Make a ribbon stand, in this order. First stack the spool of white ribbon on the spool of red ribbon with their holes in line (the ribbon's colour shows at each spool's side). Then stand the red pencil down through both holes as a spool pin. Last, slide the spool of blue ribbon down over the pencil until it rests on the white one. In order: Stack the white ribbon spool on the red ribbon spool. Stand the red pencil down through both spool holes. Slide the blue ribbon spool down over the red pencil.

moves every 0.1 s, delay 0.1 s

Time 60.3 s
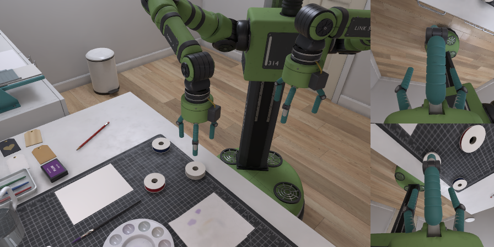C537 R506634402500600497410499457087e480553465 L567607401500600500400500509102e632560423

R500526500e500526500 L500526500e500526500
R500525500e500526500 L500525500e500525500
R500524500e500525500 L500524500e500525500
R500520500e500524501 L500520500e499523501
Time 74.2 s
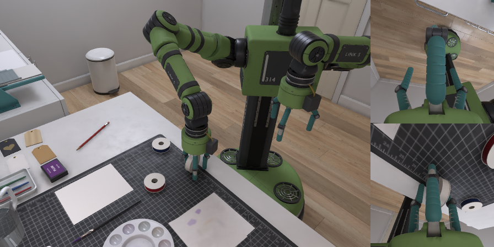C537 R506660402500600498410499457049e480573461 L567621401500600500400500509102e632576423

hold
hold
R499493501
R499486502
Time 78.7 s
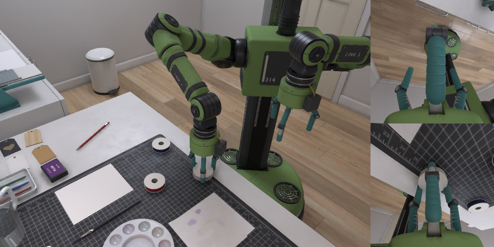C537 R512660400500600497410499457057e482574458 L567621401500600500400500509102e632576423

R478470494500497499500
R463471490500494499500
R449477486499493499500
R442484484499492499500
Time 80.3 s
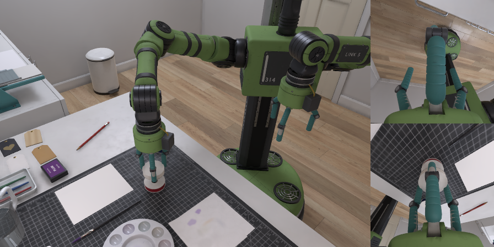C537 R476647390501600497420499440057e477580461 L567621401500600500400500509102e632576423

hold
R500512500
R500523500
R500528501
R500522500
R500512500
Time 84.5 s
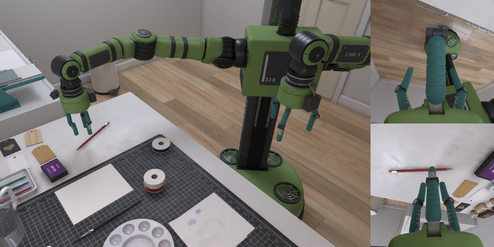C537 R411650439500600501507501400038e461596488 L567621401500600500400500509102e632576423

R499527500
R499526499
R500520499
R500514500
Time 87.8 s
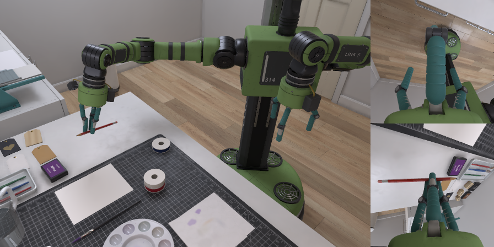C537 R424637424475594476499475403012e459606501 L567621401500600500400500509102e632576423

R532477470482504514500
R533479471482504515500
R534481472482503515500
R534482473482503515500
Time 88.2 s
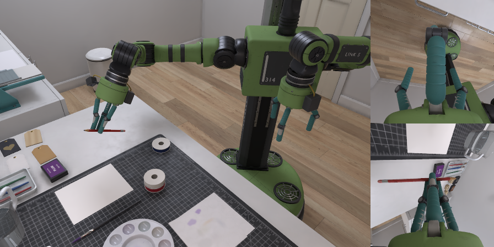C537 R435629414458580458500454411012e459610502 L567621401500600500400500509102e632576423

R535484474482503514500
R536485474482502514500
R538487475482502514500
R538489476482501514500e503469482
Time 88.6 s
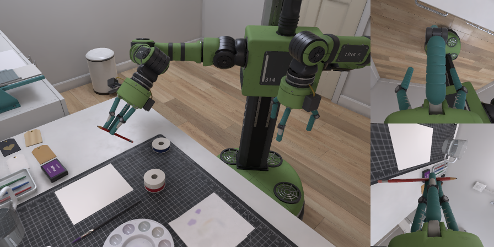C537 R447623404443561445506436423012e459606500 L567621401500600500400500509102e632576423

R539491477481501514500e506467474
R540493477481501513500e509466465
R540496478481500513500
R540499479482500513500
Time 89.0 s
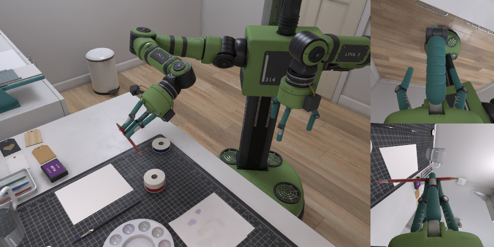C537 R461619396433537435517423439012e461594492 L567621401500600500400500509102e632576423

R534504483484500511500
R526508488488499508500
R515507493493499504500
hold
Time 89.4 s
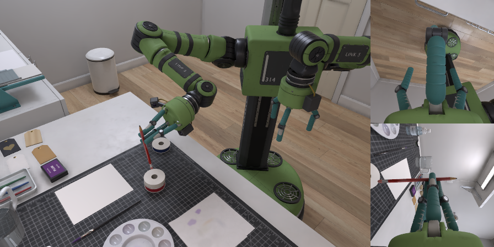C537 R472619391430516431528416453012e467585475 L567621401500600500400500509102e632576423

hold
hold
hold
R499506500
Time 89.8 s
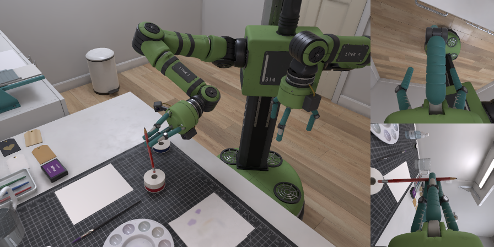C537 R475621390430511429530415457012e468585473 L567621401500600500400500509102e632576423

R499511500
R499516500
R500517500
R500521500e505503488
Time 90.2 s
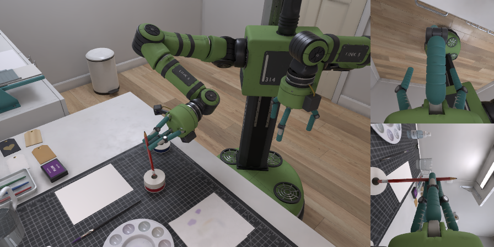C537 R475624390430511429530415457012e468586472 L567621401500600500400500509102e632576423

R501523500e507499486
R500520500e507499487
R500515500
hold
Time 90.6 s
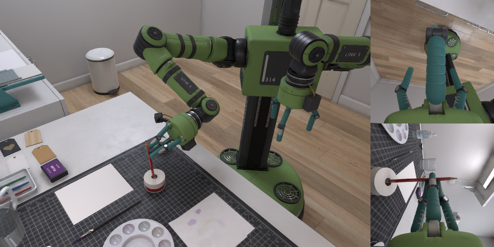C537 R475632389430511429530415457012e470586468 L567621401500600500400500509102e632576423

hold
hold
R500500500500501500540
R500500500500501500540
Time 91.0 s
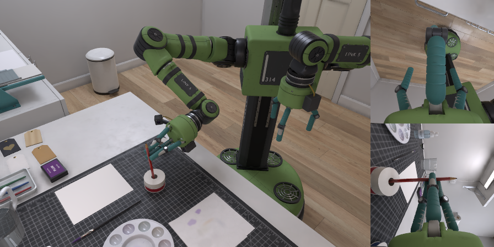C537 R475633390430511429530415457012e470587467 L567621401500600500400500509102e632576423

R500500500500500500540
R500500500500500500529
hold
hold
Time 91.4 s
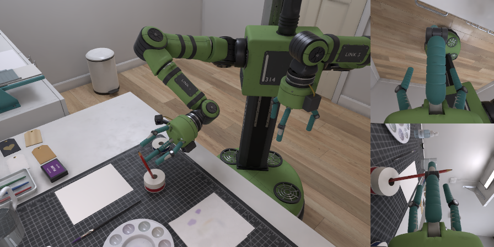C537 R475633390430511430530415457058e471587467 L567621401500600500400500509102e632576423

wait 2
R506499505501500497500
R510498508503501495500
R509501505505503490500
R502505499508504485500
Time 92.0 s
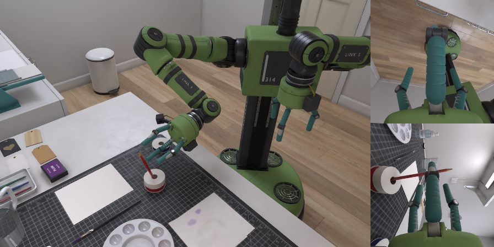C537 R476633391430514430527415456058e470586467 L567621401500600500400500509102e632576423

R496510494510505482500
R492511495511505480505
R493511498511504481500
R494510503510504480508
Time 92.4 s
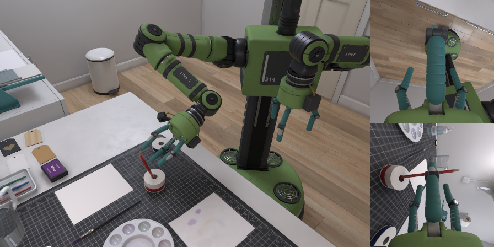C537 R476635390431534437509417446060e470585469 L567621401500600500400500509102e632576423

R495509507510504481500
R495509512511504480504
R497508516511503481500
R498507520511503481505
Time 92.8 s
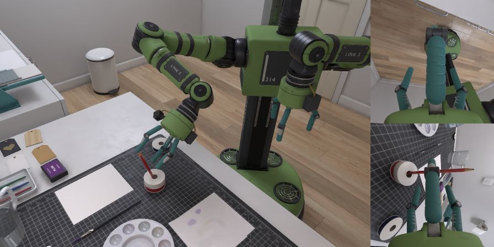C537 R474638391437554445489423437070e467585475 L567621401500600500400500509102e632576423

R500506525511503481500
R501506530512504481504
R503505534512504481500
R504504538512503481504
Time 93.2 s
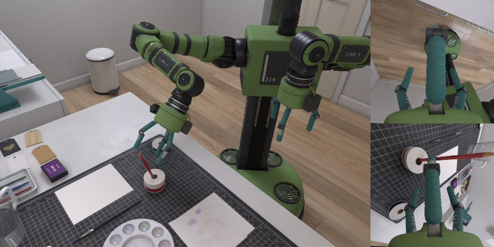C537 R473641400452577457468439427081e464588483 L567621401500600500400500509102e632576423

R505504542512503481500
R506504546512503481500
R507505550512503481500
R508506551512503482500
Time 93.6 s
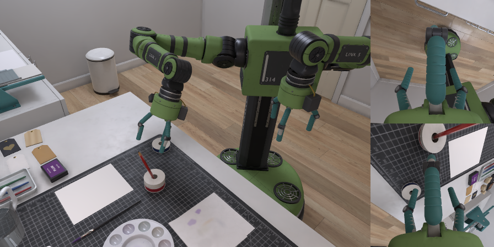C537 R475642412468589469455457422085e460596493 L567621401500600500400500509102e632576423

R507509544510503486500
R506512533508502490500
R503510518
R501506508
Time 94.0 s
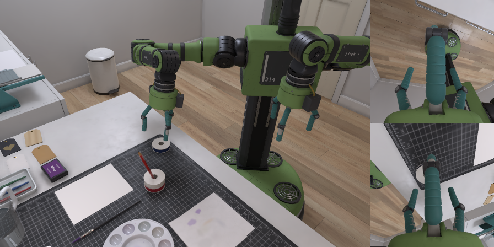C537 R477645429487598482446478419085e459609502 L567621401500600500400500509102e632576423

hold
R500501501501500500500
hold
hold
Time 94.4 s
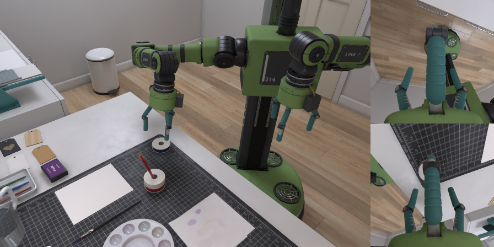C537 R478646431489598484445481419085e459611503 L567621401500600500400500509102e632576423

hold
R500510500
R500520500
R500528500
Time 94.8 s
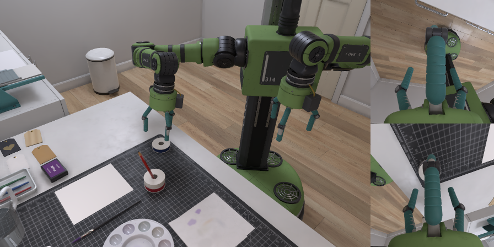C537 R478647432489598484445481419085e459611503 L567621401500600500400500509102e632576423

R499528500
R500522500e500506506
R500517501
R500509500
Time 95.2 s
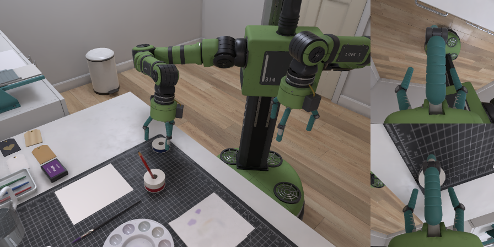C537 R478657432489598485445481418085e459615504 L567621401500600500400500509102e632576423

hold
R500501500
hold
R500500500500501500490
R500500500
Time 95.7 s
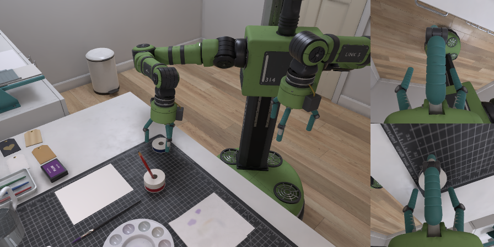C537 R478659432489598485445481419085e459615505 L567621401500600500400500509102e632576423

hold
hold
R500500500500500500474
hold
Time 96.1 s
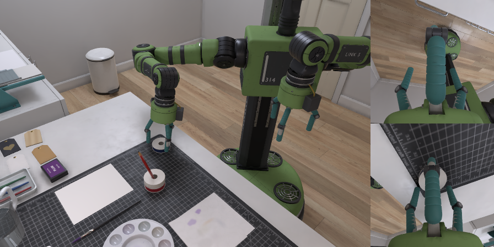C537 R478659432489598485445481419075e459615505 L567621401500600500400500509102e632576423

hold
hold
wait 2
R500489500
R500477499
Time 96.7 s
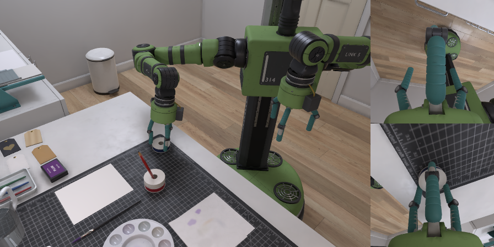C537 R478659432489598485445481419057e459615505 L567621401500600500400500509102e632576423

R499458496
R498447491
R496441482
R494443472499501501500
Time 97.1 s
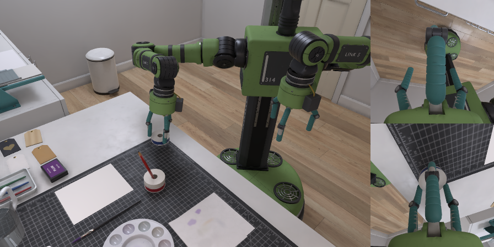C537 R477647430489598484445481419058e459610502 L567621401500600500400500509102e632576423

R492449462
R490455454498502502500
R489461448498502502500
R488466444497502502500e521458458
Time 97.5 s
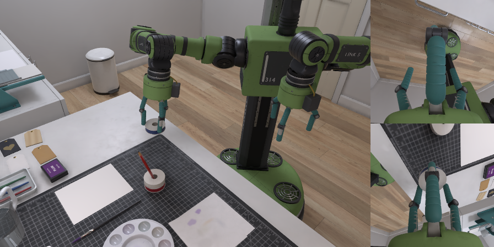C537 R475630421488598484444480420058e462591492 L567621401500600500400500509102e632576423

R488470441497502502500
R488474440496503502500
R488476439496503503500
R490479441495504503500
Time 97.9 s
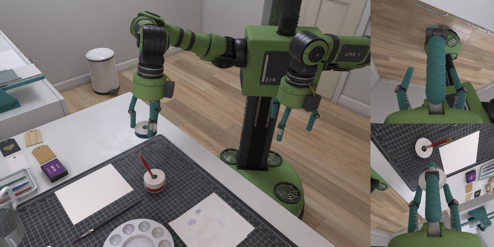C537 R471617399486597482442477422057e470577477 L567621401500600500400500509102e632576423

R492489452496503503500
R494500466496503502500
R496506482
hold
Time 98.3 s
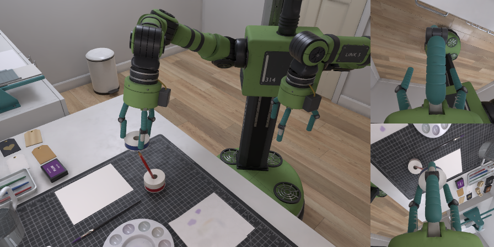C537 R469612381483596479440473425057e480572462 L567621401500600500400500509102e632576423

hold
hold
R501507502
R501514503
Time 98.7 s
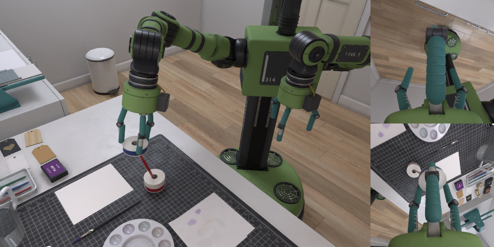C537 R468613380482596478439471426058e481573461 L567621401500600500400500509102e632576423

R502520505
R503522506
R505524507500500501500
R506525508
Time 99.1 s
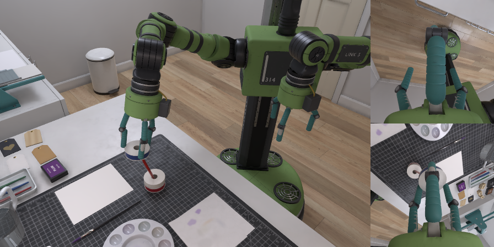C537 R469619381482596478439471426058e478575463 L567621401500600500400500509102e632576423

R509527513498500501500
R511527518497500502500
R513528521496500502500
R513529520497500503500e484514519
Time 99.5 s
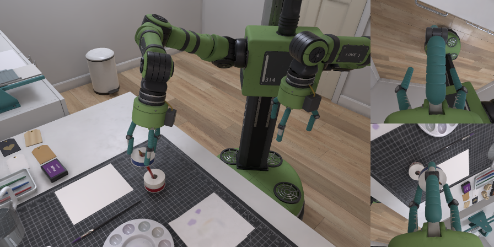C537 R472628385480595476440469427057e474577468 L567621401500600500400500509102e632576423

R510532514498500502500
R507536508
R504536503
R503534502501500499500
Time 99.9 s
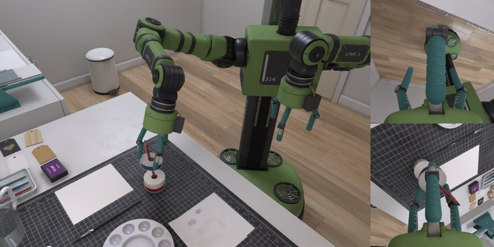C537 R475639390477593473441464428057e469582473 L567621401500600500400500509102e632575423

R502526501501500498500
R501518501502500498500
R501509500
hold
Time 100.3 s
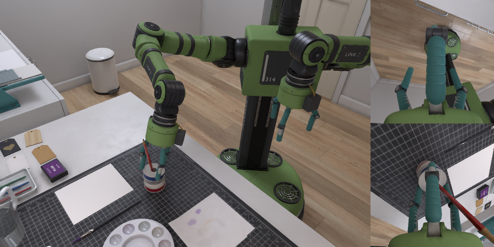C537 R476649391479594474440466427058e469585472 L567621401500600500400500509102e632576423

hold
hold
hold
R500501500500500500518
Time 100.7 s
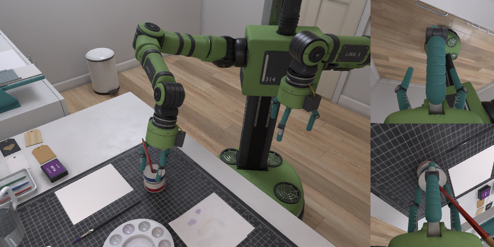C537 R476650391479594475440467427058e469585472 L567621401500600500400500509102e632575423

hold
hold
hold
hold
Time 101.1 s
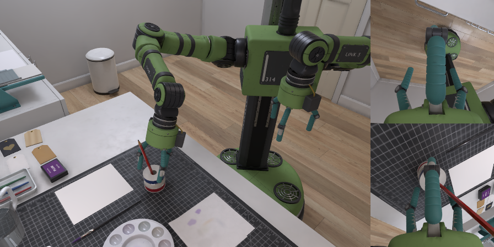C537 R476650391479594475440467427076e469585472 L567621401500600500400500509102e632575423

hold
R502490503
R505480506500500500507
R510467512
R515461518500500500519
R520457524
